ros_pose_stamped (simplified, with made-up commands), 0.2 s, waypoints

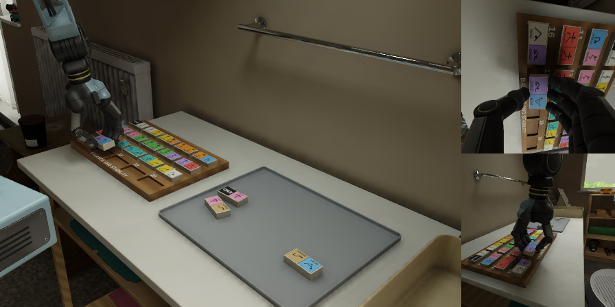R 669 339 829, 15 -12 -98, 95 -24 17, 31, tips 0 -27 176, 30 27 178, 0 27 178, -30 27 178. Camera -145 -607 1365, 76 47 -44, 53 -85 1
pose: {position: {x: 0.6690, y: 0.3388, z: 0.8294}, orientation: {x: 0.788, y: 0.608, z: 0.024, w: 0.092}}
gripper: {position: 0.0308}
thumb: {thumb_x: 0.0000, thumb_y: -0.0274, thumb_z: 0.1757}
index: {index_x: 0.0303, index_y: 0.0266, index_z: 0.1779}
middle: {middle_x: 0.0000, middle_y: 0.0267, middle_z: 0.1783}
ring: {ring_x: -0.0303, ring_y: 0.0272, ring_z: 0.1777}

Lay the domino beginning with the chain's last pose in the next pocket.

pose: {position: {x: 0.6682, y: 0.3421, z: 0.8282}, orientation: {x: 0.788, y: 0.609, z: 0.024, w: 0.092}}
gripper: {position: 0.0156}
thumb: {thumb_x: 0.0000, thumb_y: -0.0154, thumb_z: 0.1717}
index: {index_x: 0.0303, index_y: 0.0188, index_z: 0.1760}
middle: {middle_x: 0.0000, middle_y: 0.0187, middle_z: 0.1763}
ring: {ring_x: -0.0303, ring_y: 0.0212, ring_z: 0.1759}
